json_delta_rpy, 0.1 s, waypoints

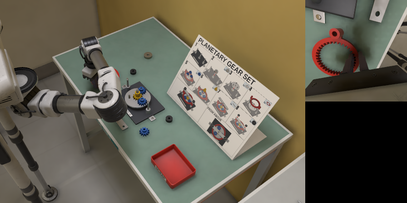R 538 115 876, 0 0 -100, -83 -56 1, 16. Base. Camera 311 -909 1932, 29 59 -76, 90 -44 0

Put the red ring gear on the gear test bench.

{"arm": {"position": {"x": 0.1, "y": -0.7, "z": -2.0}, "rotation": {"roll": 0.2, "pitch": 0.0, "yaw": -0.3}, "grip": 0.27}, "base": {"forward": -0.1, "left": 0.0, "turn_left": 0.0}}
